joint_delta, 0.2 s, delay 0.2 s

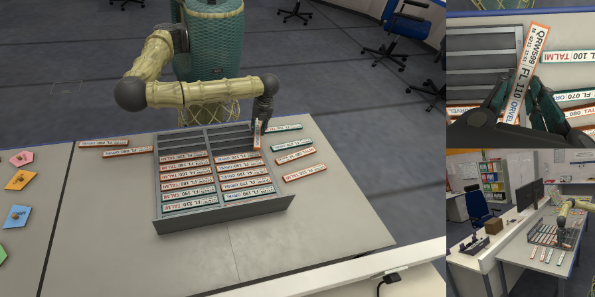R joints 97 22 88 115 -84 -87 -66, 571 101 80, 0 1 -100, 36 93 1, 29. Torso joints 545. Base. Camera 1237 -272 817, -61 20 -77, 25 97 5

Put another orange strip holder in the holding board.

R510576482511504503796490 T501 B500500500
